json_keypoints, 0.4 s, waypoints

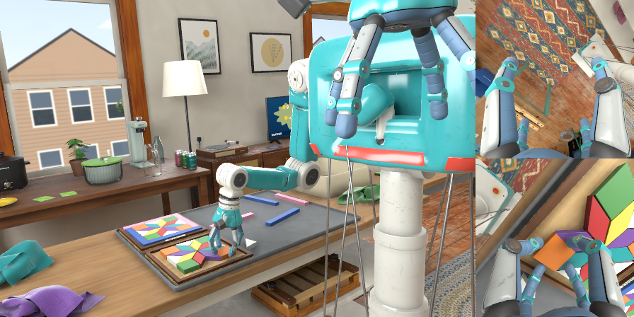R 264 -365 38, 12 -12 -99, -6 -99 11, 49, tips 0 -31 123, 31 0 123, 0 31 123, -30 0 123. L 497 292 448, 0 1 -100, -1 -100 -1, 126, tips 0 73 123, 73 0 123, 0 -73 123, -73 0 123. Base. Camera 804 466 479, -58 -79 -18, -80 60 -7
{"right": {"points": [249.9, -350.7, 156.4, 265.9, -331.1, 34.2, 262.1, -399.2, 42.0], "thumb": [0.0, -31.2, 123.0], "index": [31.2, 0.0, 123.3], "middle": [0.0, 30.9, 123.0], "ring": [-30.2, 0.0, 123.3]}, "left": {"points": [496.8, 290.9, 568.0, 496.6, 218.9, 447.4, 498.2, 365.0, 448.7], "thumb": [0.0, 72.7, 123.1], "index": [72.8, 0.0, 123.1], "middle": [0.0, -72.8, 123.1], "ring": [-72.8, 0.0, 123.1]}, "base": [0.0, 0.0, 0.000]}

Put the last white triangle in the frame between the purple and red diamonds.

{"right": {"points": [229.4, -358.7, 172.6, 240.2, -332.9, 50.5, 240.8, -404.7, 56.6], "thumb": [0.0, -32.5, 123.0], "index": [33.2, 0.0, 123.3], "middle": [0.0, 33.1, 123.0], "ring": [-33.2, 0.0, 123.3]}, "left": {"points": [496.8, 290.5, 568.1, 496.7, 218.5, 447.4, 498.2, 364.6, 448.7]}}
